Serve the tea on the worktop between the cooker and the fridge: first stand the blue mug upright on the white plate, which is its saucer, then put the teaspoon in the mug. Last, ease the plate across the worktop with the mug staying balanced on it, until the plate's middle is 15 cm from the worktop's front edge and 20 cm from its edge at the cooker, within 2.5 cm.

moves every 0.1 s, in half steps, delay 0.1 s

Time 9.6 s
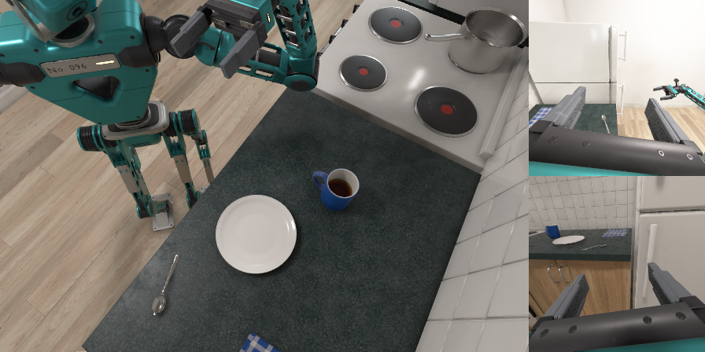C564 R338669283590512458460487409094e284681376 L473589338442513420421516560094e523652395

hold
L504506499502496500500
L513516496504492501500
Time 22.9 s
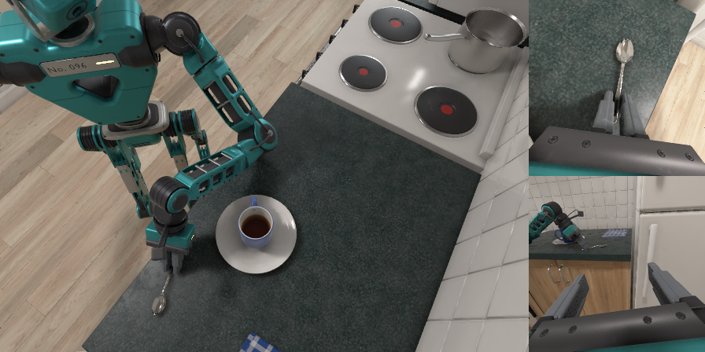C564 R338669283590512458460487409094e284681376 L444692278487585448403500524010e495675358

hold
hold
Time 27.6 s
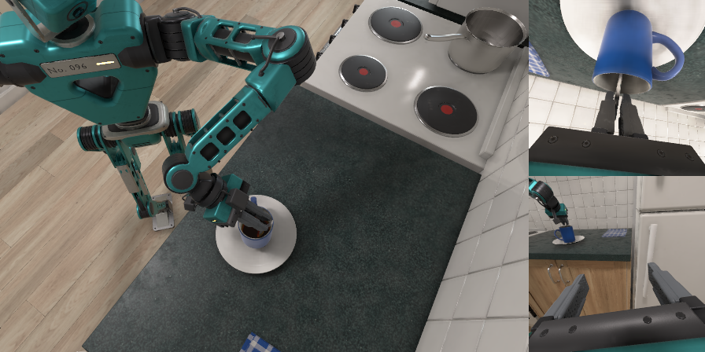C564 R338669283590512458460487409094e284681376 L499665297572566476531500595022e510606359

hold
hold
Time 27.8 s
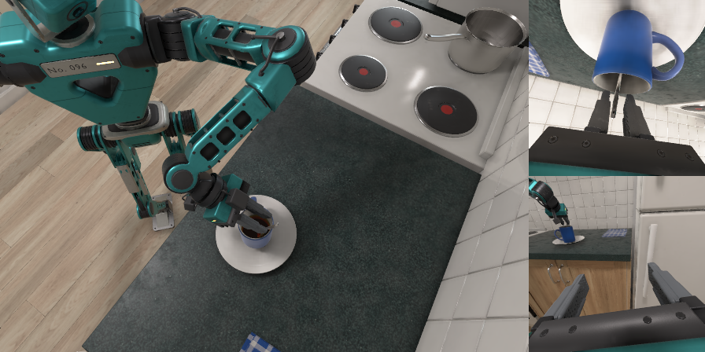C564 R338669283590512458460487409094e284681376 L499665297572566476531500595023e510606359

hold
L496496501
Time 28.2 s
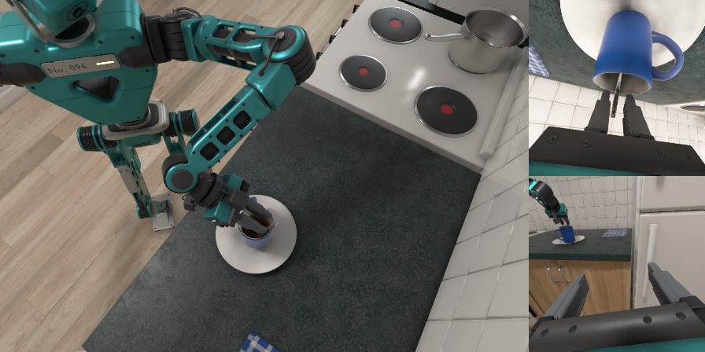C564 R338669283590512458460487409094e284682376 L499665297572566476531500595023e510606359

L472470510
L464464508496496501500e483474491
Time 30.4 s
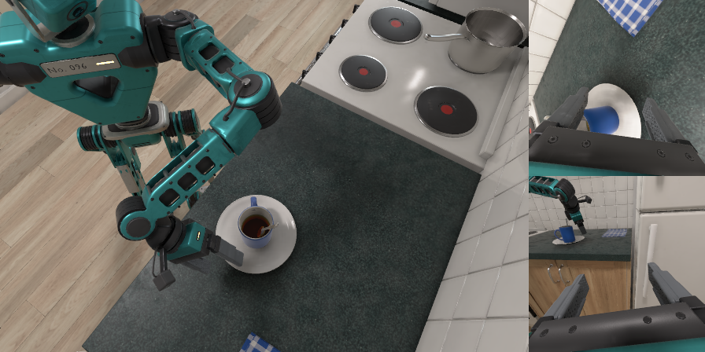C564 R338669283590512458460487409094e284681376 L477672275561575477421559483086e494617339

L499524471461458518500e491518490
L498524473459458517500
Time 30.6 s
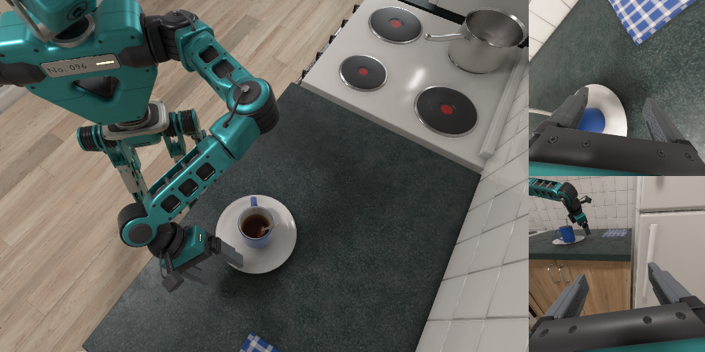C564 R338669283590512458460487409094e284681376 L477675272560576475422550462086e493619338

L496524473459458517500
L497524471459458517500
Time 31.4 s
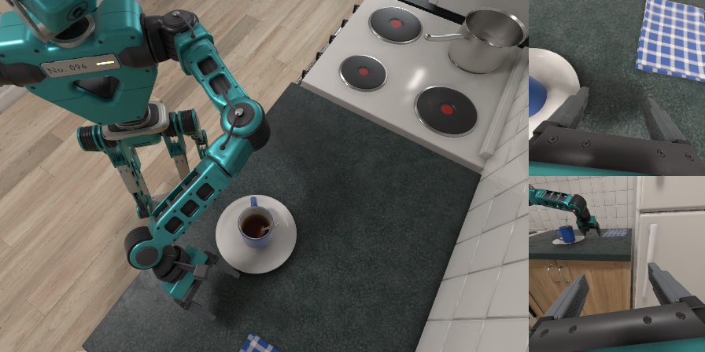C564 R338669283590512458460487409094e284682376 L477683262559574469451503413086e490628335

hold
hold
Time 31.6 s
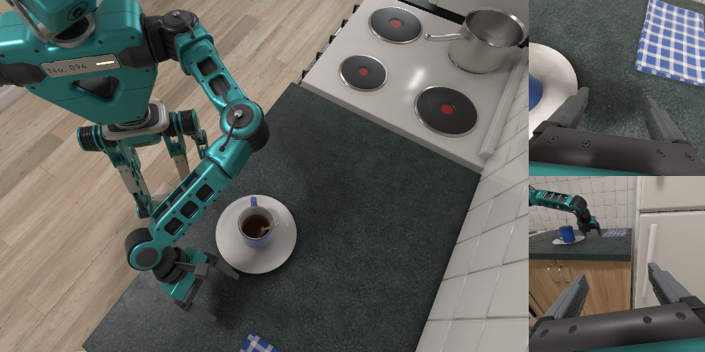C564 R338669283590512458460487409094e284681376 L476683261559574469454500411086e489628335

hold
L510502500500498498500
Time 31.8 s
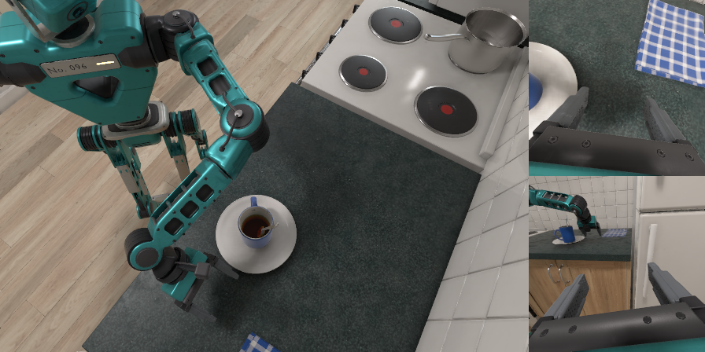C564 R338669283590512458460487409094e284682376 L476683261559574469454500411086e489628335

L521500497500496498500
L527500496500494500500
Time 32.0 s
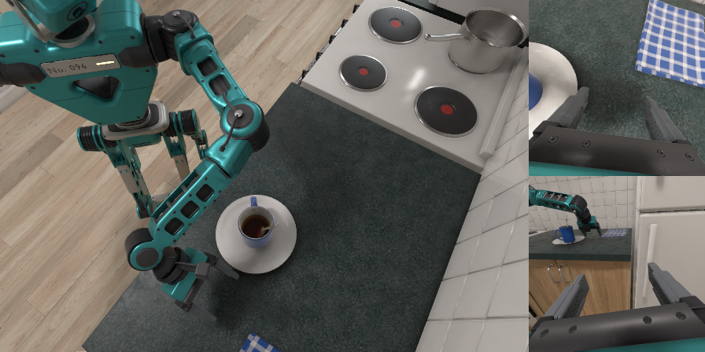C564 R338669283590512458460487409094e284682376 L478684261560574469455500411086e490628335

L529500497500492500500
L527502498500494500500
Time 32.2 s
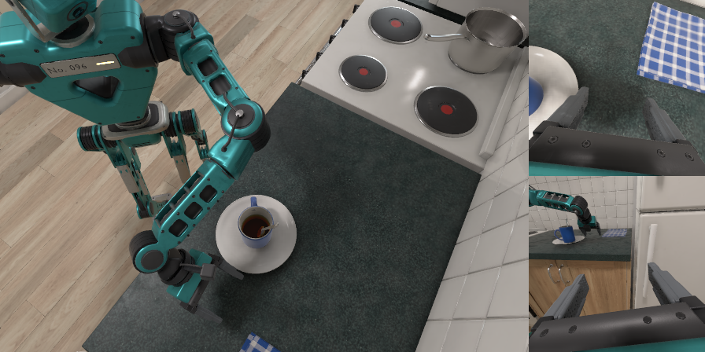C564 R338669283590512458460487409094e284682376 L480683261560574470456500410086e490628335

L523502498500494500500
L512500498
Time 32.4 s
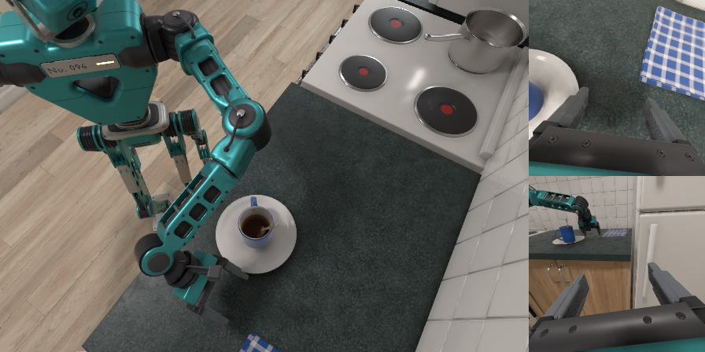C564 R338669283590512458460487409094e284682376 L484684260561574472459500409086e491629335

hold
hold
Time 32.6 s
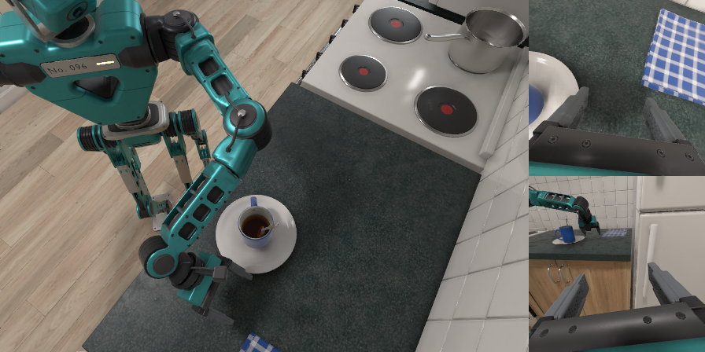C564 R338669283590512458460487409094e284682376 L485684260562574473460500408086e491629335

L493500503500506500500
L485500508500514500500
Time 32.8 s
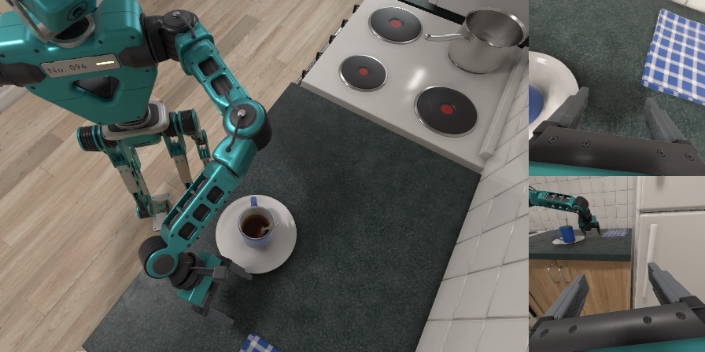C564 R338669283590512458460487409094e284682376 L485684260561574473460500409086e491629336

L473498516500522500500
L464500520500528500500
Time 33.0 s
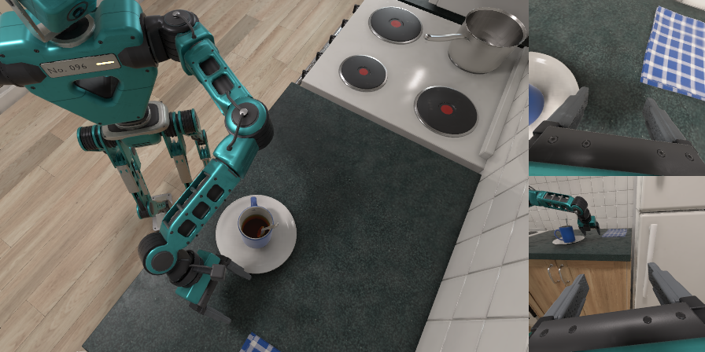C564 R338669283590512458460487409094e284682376 L482684261560574469454500411086e493628337

L464506518500528500500
L473514516500522500500
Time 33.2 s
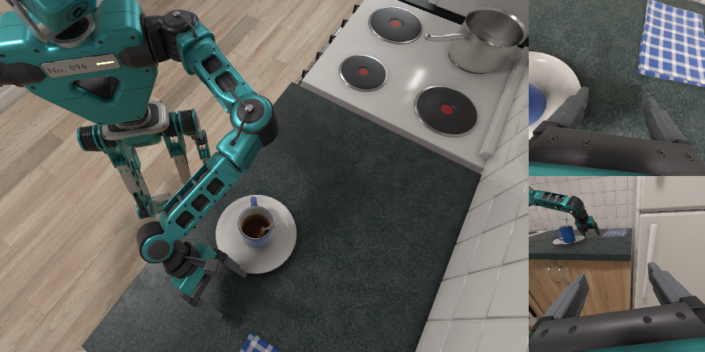C564 R338669283590512458460487409094e284682376 L478684264556574462444500417086e496628339

L488524512502512500500
L499532508
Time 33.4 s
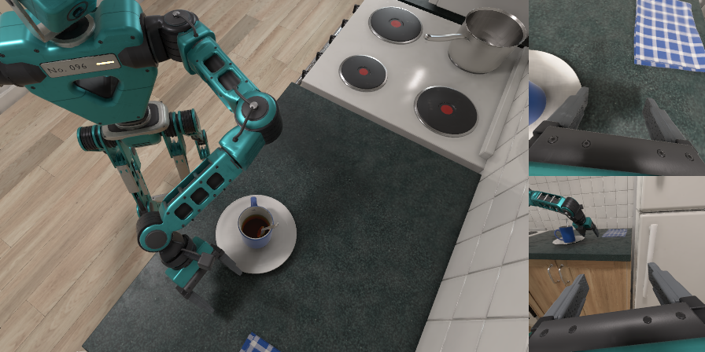C564 R338669283590512458460487409094e284682376 L476686265553574458438500421086e497629340

L505526509
L508522513
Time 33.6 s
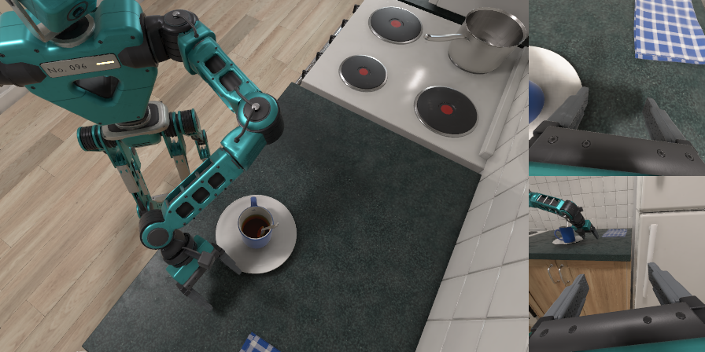C564 R338669283590512458460487409094e284681376 L476688266553574458437500422086e497630340

L515522521502500502500
L518516525
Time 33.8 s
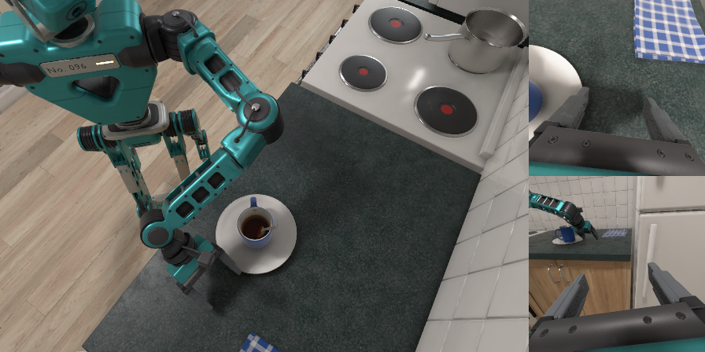C564 R338669283590511458460487409094e284682376 L476689267553574458437501422086e499630341

L518510527e521496518
L517510531e523496518
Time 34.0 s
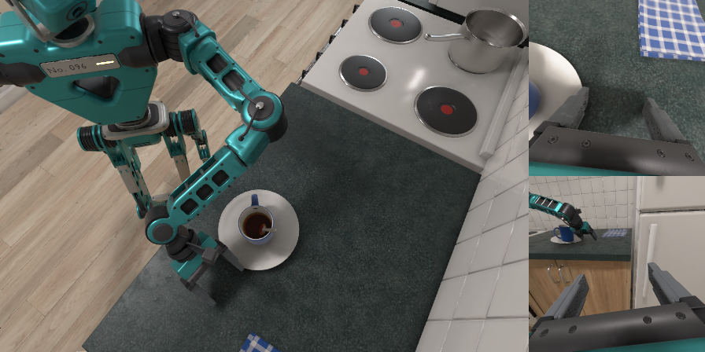C564 R338669283590512458460487409094e284682376 L477689269552574457436500423085e500630342

L518512536e527500523
Re498500500 L518508537501498504500e526498525
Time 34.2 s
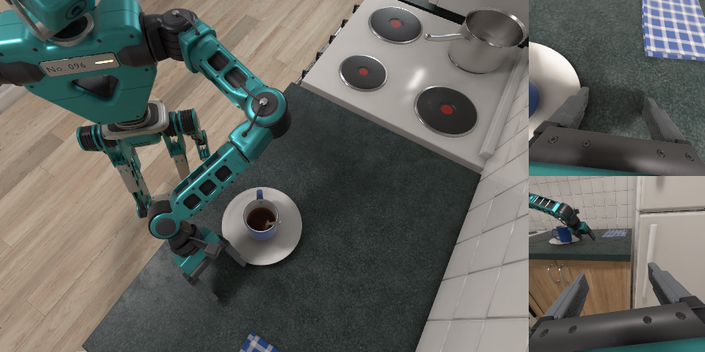C564 R338669283590511458460487409094e284681377 L479690272552574458436500423086e502629344

L516502537
L518502536502498502500
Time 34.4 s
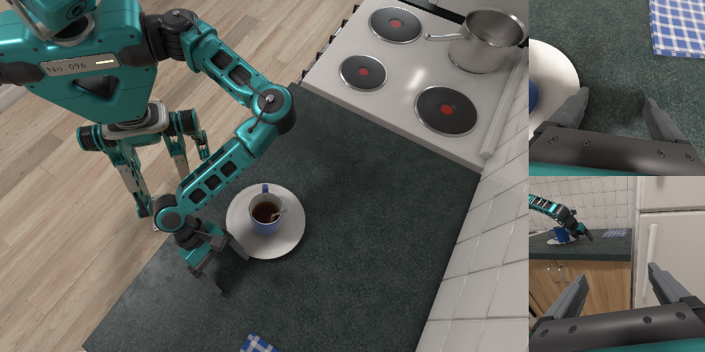C564 R338669283590512458460487409094e284681377 L481690276551575458437500423086e506629348

L518502536504498503500
L518502536
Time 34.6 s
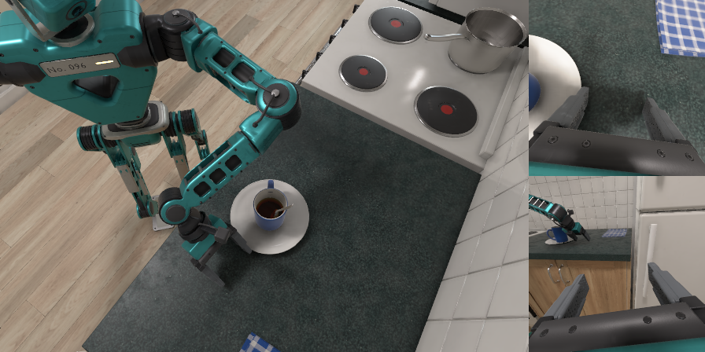C564 R338669283590512458460487409094e284681377 L482690279551575458437500422086e507629349

L516502535
L516502535502500502500
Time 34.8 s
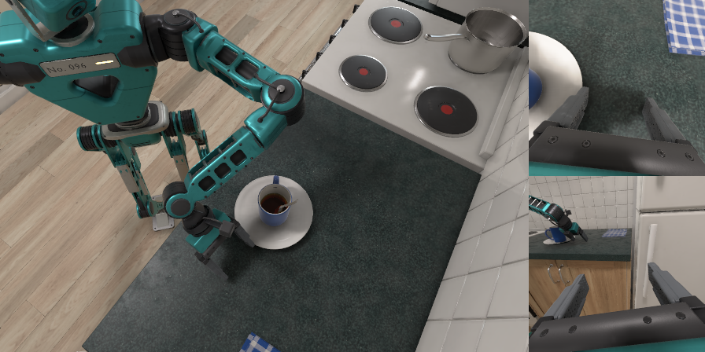C564 R338669283590512458460487409094e284681377 L484690283551576459437500422086e510628352

L516502535
L516502535502498502500
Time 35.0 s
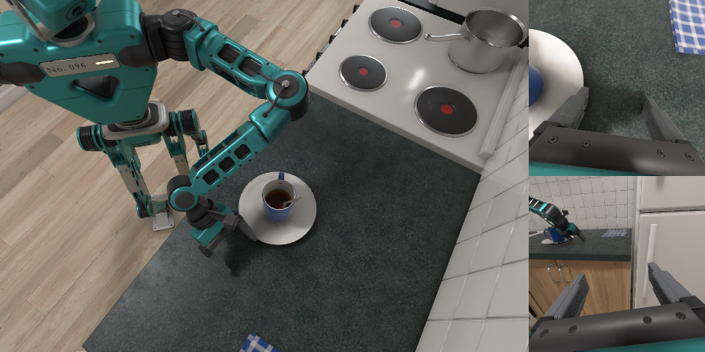C564 R338669283590512458460487409094e284681377 L485690287550577459437500422086e512628355

L516502535502498502500
L516502535
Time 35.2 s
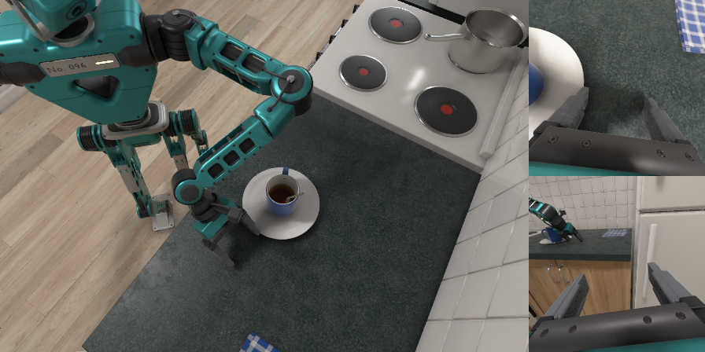C564 R338669283590512458460487409094e284681377 L487690290550577460437500422086e514628358

L516502535502500502500
L515502533
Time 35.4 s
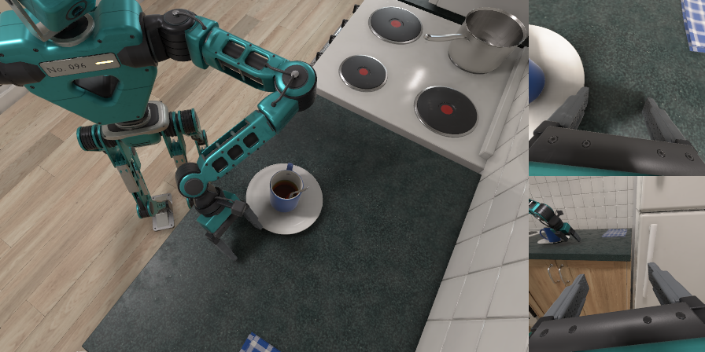C564 R338669283590512458460487409094e284681377 L488690294549577460437500422086e516629361

L513502529502498502500
L512502524
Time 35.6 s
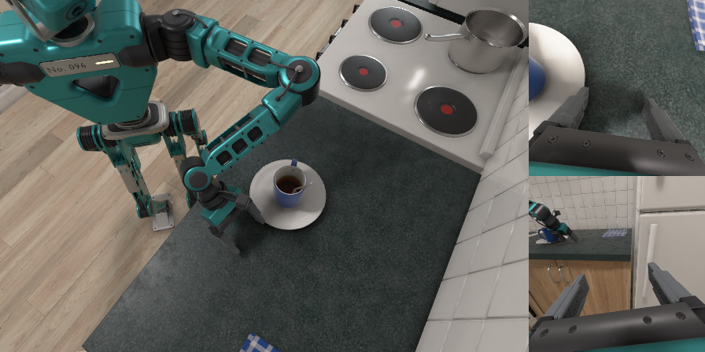C564 R338669283590512458460487409094e284681377 L490690298548578460437500423086e519629366

L509502518
L506502511
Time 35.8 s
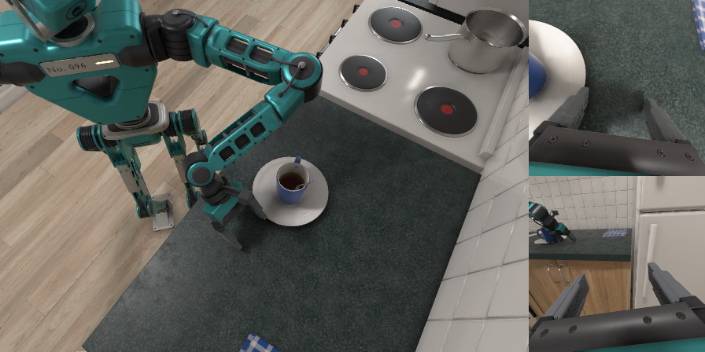C564 R338669283590512458460487409094e284681377 L491690301548578461437500422086e520629368

L505502505
hold
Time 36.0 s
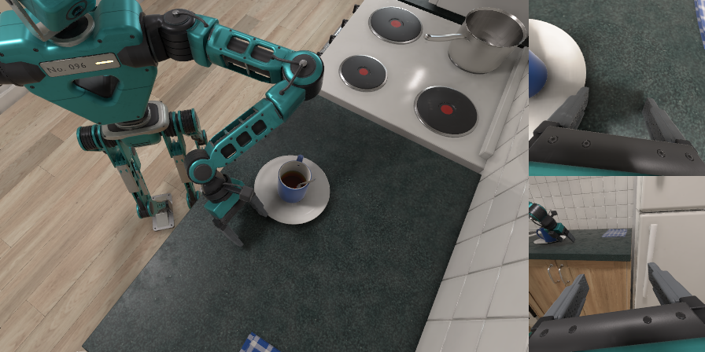C564 R338669283590512458460487409094e284681377 L491690301548578461437500422086e520629368

hold
hold
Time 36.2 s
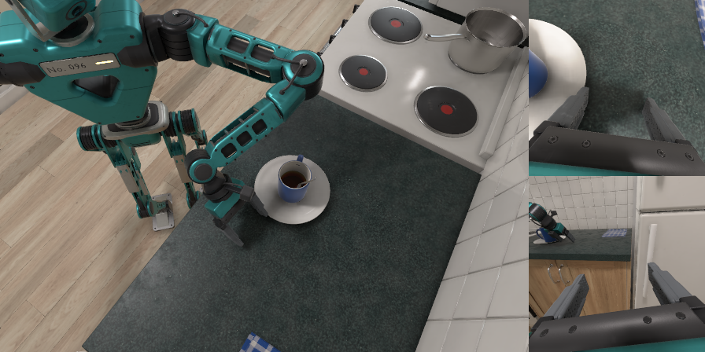C564 R338669283590512458460487409094e284681377 L491690302548578461437500422086e520629369

hold
L500502498
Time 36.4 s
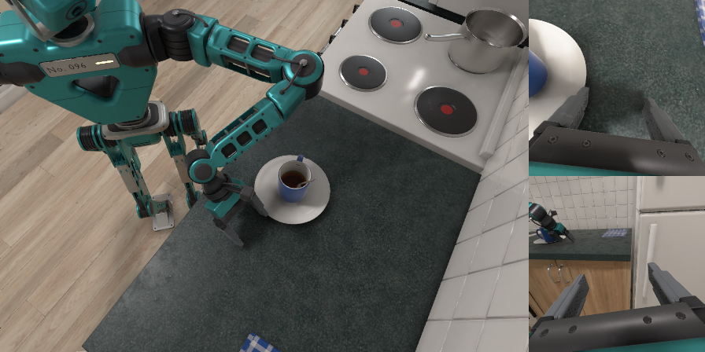C564 R338669283590512458460487409094e284681377 L491690302548578461437500422086e520629369

L499502492500498500500
L507502481500492500500
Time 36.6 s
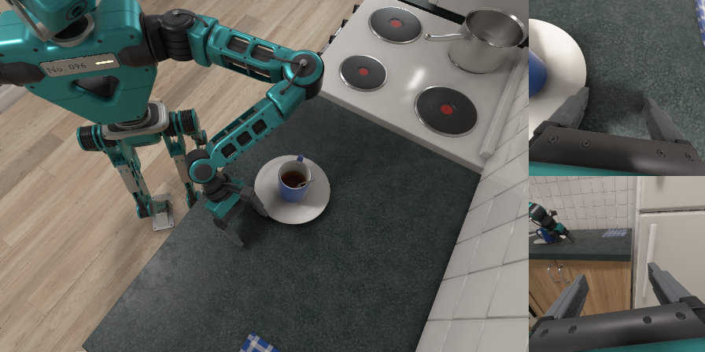C564 R338669283590512458460487409094e284681377 L491690301548578461437500422086e520629368

L517502470498486498500e488494476
L528500466498482498500
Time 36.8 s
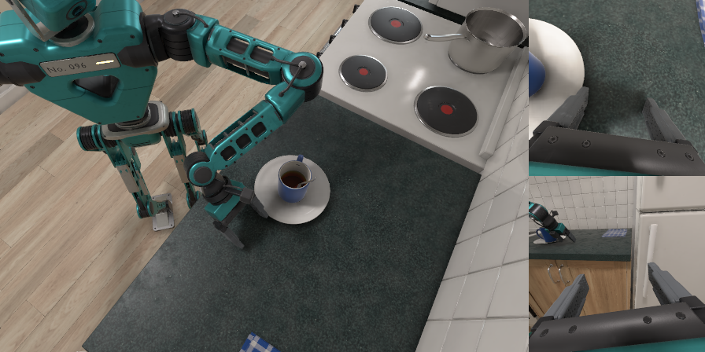C564 R338669283590512458460487409094e284681377 L493691299550578463441500420086e518628365

L538498466498478498500
L545498471499474496500
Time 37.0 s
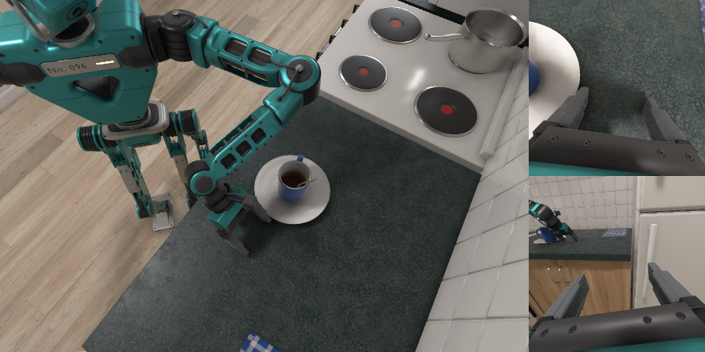C564 R338669283590512458460487409094e284681377 L495691296553578465445500417086e518628364

L544500477497472495500
L543498483497472495500
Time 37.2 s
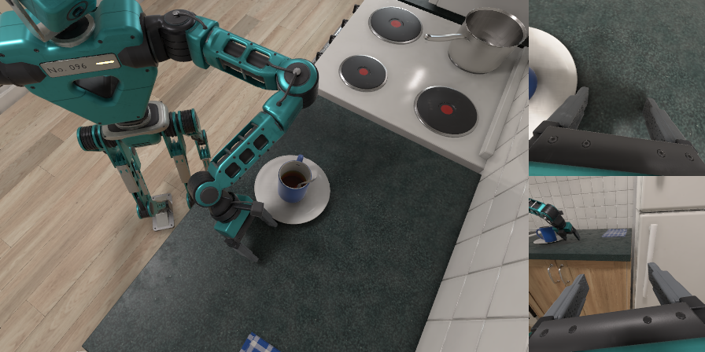C564 R338669283590512458460487409094e284681377 L500691293557577471453501411086e516629361

L540498490499474496500
L530500501499480496500
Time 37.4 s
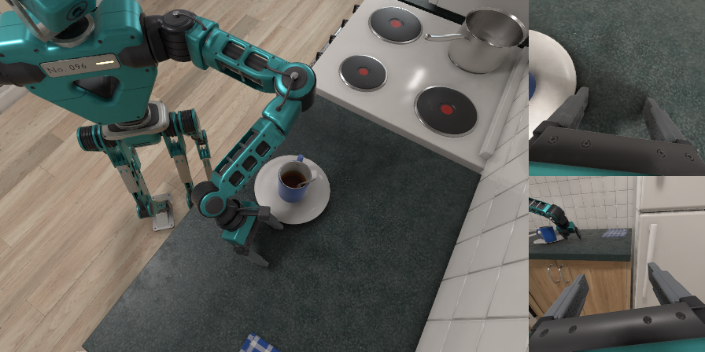C564 R338669283590512458460487409094e284681377 L505691291561575476463500407086e515629359

L519500509498488498500
L512500516
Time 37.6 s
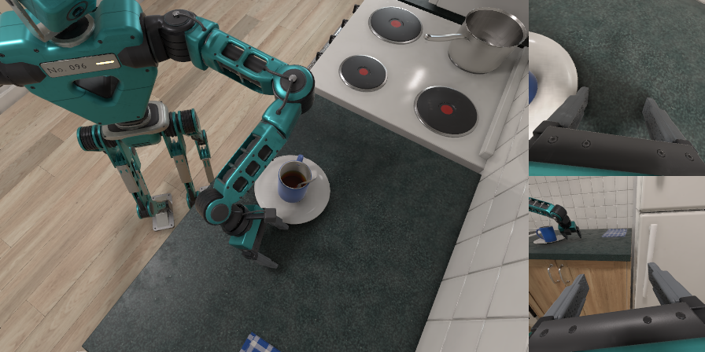C564 R338669283590512458460487409094e284681377 L508691291564574481471500404086e515629359

L509500522
L510500528
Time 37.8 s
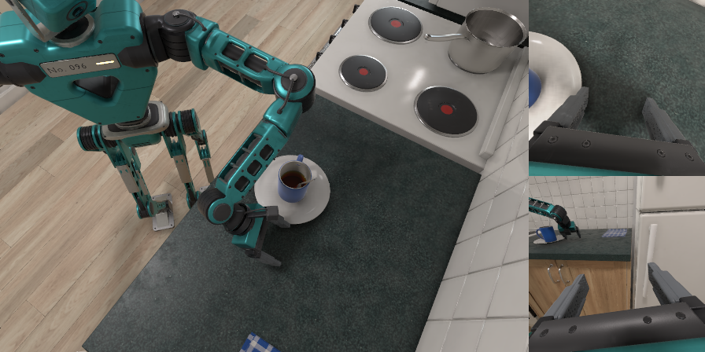C564 R338669283590512458460487409094e284681377 L510690292564574482473500404086e515630360

L509500532
L510500536
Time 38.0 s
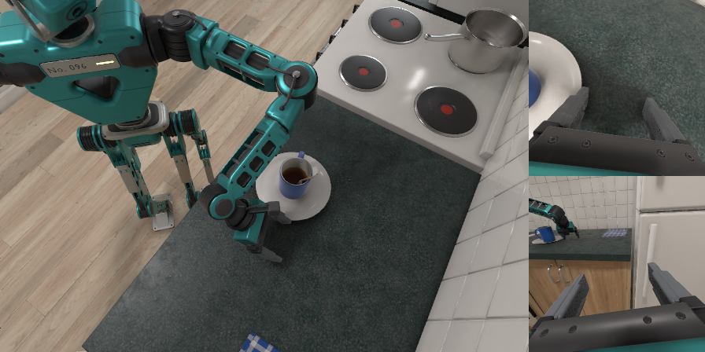C564 R338669283590512458460487409094e284681376 L510690295564574482473500404086e517630362

L510500538502500502500
L510500536
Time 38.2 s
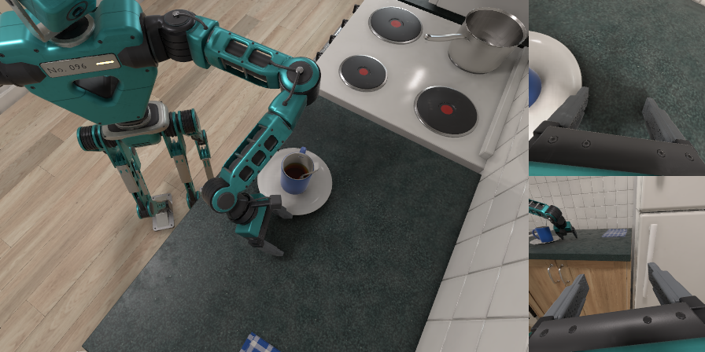C564 R338669282590512458460487409094e284681376 L512690299564574482473500404086e520630367

L510500536e513496531
L510500536e511494530
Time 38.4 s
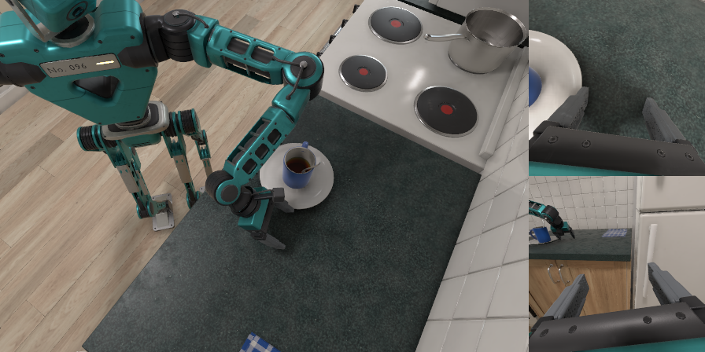C564 R338669283590512458460487409094e284681377 L513690303564575482473500404086e521629371

L510500536
L510500536502500502500
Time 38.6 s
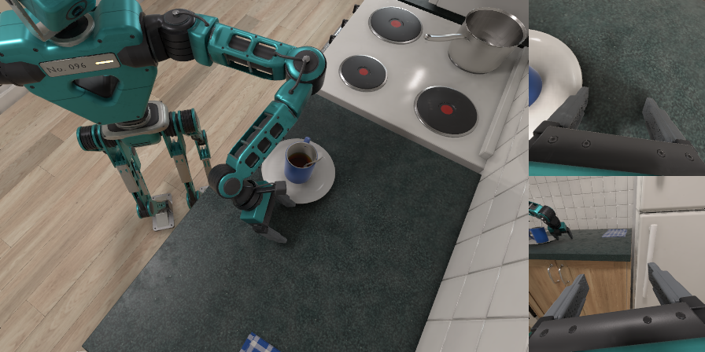C564 R338669283590512458460487409094e284681377 L514690306564575482473500404086e522629372

L510500536
L510500536
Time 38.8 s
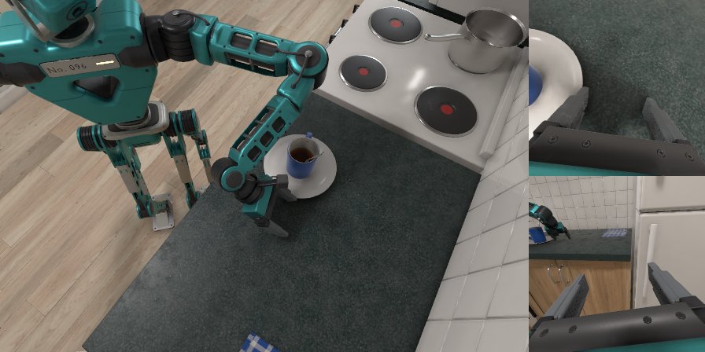C564 R338669282590512458460487409094e284681376 L515691310563575482473500404086e523629376

L510500536
L510500536502498502500
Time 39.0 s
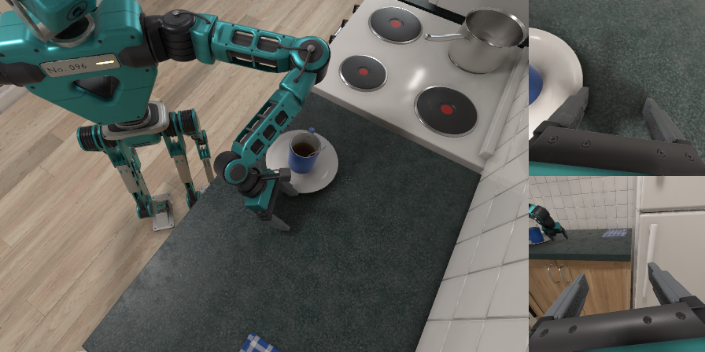C564 R338669282590512458460487409094e284681376 L516691315563576482473500404086e525629382

L509500534
L507500530
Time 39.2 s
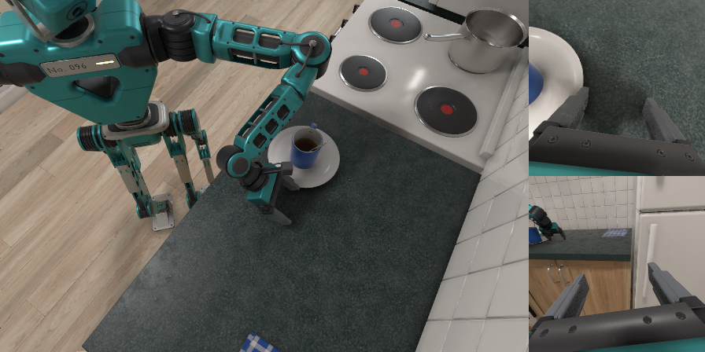C564 R338669283590512458460487409094e284681376 L517691318562576483473500404086e525630384

L506500525
L505500519
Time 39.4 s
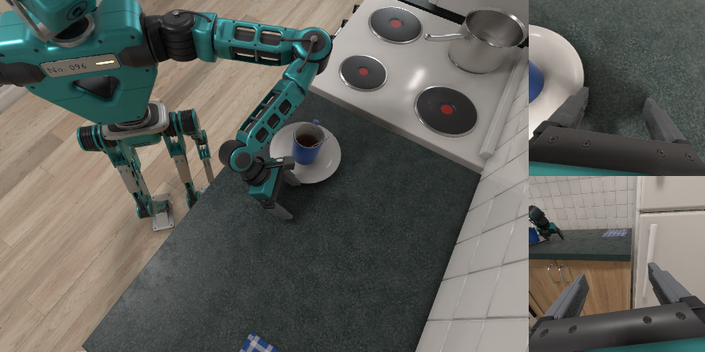C564 R338669283590512458460487409094e284681376 L518691321562576483473500404086e526630388

L504500513
hold
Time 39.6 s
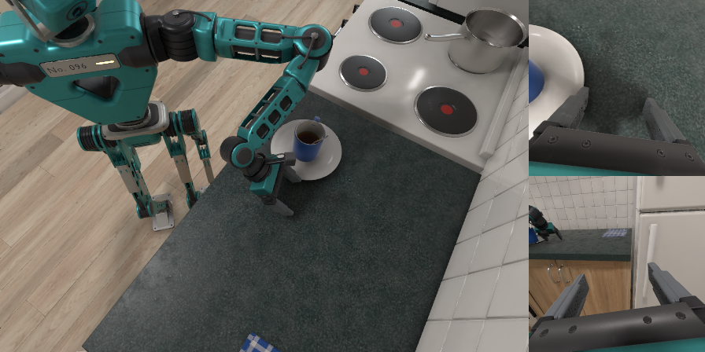C564 R338669283590512458460487409094e284681376 L518691324562576483473500404086e526630391

hold
hold
